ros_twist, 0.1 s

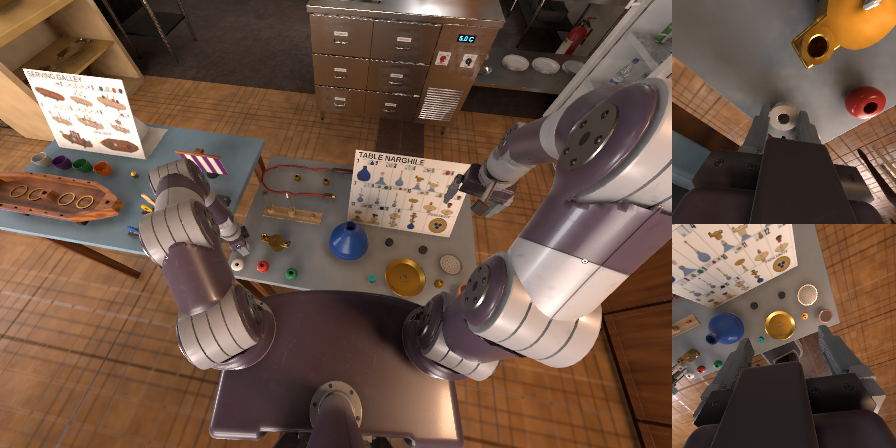R 378 -316 397, 13 -5 -99, -36 -93 0, 94. L 395 375 31, 0 0 -100, -87 -50 0, 39. Base. Camera 8 3 930, 49 2 -87, 4 -100 0

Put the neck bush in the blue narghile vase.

right_twist: {linear: {x: 0.000, y: 0.000, z: 0.000}, angular: {x: 0.00, y: 0.00, z: 0.00}}
right_gripper: {position: 0.094}
left_twist: {linear: {x: 0.003, y: -0.002, z: 0.034}, angular: {x: 0.00, y: 0.00, z: 0.00}}
left_gripper: {position: 0.029}
cmd_vel: {linear: {x: 0.000, y: 0.000}, angular: {z: 0.00}}
